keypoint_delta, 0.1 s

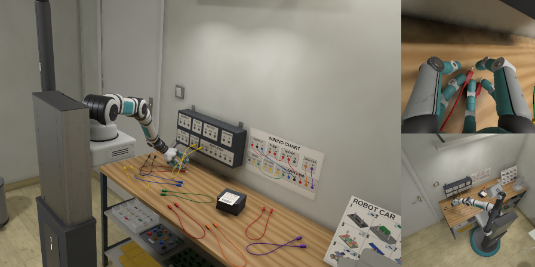R -35 902 1871, 76 64 5, -14 24 -96, 40, tips 0 -36 147, 35 -11 146, 22 30 147, 1 11 145, -6 -10 145. Base. Camera 1688, 3 34 94, 100 -9 0

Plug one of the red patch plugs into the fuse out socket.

R496493500499503485503496514t500500500i500500500m500500500r497488496l504512496 B500500500
